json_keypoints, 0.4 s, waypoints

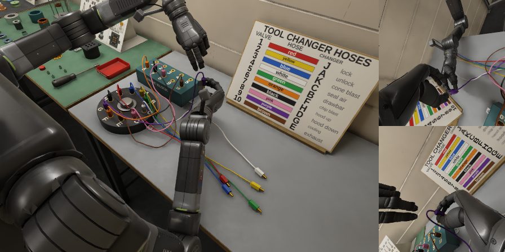R 546 -33 166, 50 86 -2, 86 -50 -14, 12, tips 15 38 124, 24 63 126, 6 66 124, -10 43 56, -22 42 51. L 530 -8 243, 30 -18 -94, 50 87 0, 26, tips 15 -27 124, 24 -68 126, 7 -68 126, -10 -40 66, -22 -39 59. Base. Camera 17 -406 645, 53 43 -73, 64 -77 0
{"right": {"points": [485.5, -136.5, 167.8, 532.2, -24.9, 168.1, 559.2, -40.6, 163.6], "thumb": [14.5, 37.9, 124.1], "index": [23.7, 62.6, 125.9], "middle": [6.1, 66.3, 124.0], "ring": [-10.0, 43.4, 55.8], "little": [-21.7, 41.6, 51.1]}, "left": {"points": [493.9, 13.5, 355.9, 541.0, 12.4, 243.2, 518.1, -27.4, 243.4], "thumb": [14.7, -26.8, 123.8], "index": [23.6, -67.8, 125.6], "middle": [6.5, -67.9, 125.5], "ring": [-9.7, -40.2, 66.1], "little": [-21.6, -39.3, 59.4]}, "base": [0.0, 0.0, 0.000]}

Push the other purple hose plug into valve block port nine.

{"right": {"points": [485.7, -136.3, 169.9, 537.4, -27.6, 168.8, 554.1, -37.4, 163.9], "thumb": [17.6, 55.3, 117.3], "index": [22.1, 51.7, 122.1], "middle": [5.9, 60.4, 121.8], "ring": [-10.1, 43.7, 55.5], "little": [-21.0, 40.5, 52.5]}, "left": {"points": [507.5, -0.3, 320.7, 554.4, -1.6, 208.0, 531.7, -41.1, 208.2], "thumb": [14.8, -26.8, 123.9], "index": [23.6, -67.7, 125.6], "middle": [6.6, -67.8, 125.5], "ring": [-9.8, -40.9, 65.2], "little": [-21.4, -39.6, 59.6]}, "base": [0.2, -0.1, 0.000]}
